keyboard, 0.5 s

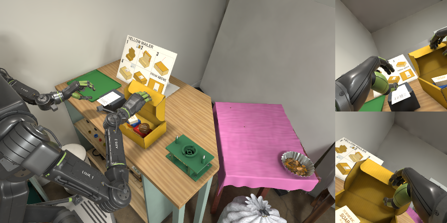R -127 698 846, 34 68 65, 43 -73 53, 47, tips 15 14 124, 21 79 125, 5 73 124, -12 80 122, -27 82 109. L -399 711 943, 76 55 34, -39 81 -44, 32, tips 15 -23 125, 23 -71 125, 6 -70 125, -10 -40 67, -21 -39 60. Base. Camera 883, 0 67 75, 100 0 0

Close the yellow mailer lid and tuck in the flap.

R> r2 z2 middle -1 5 1 L> x1
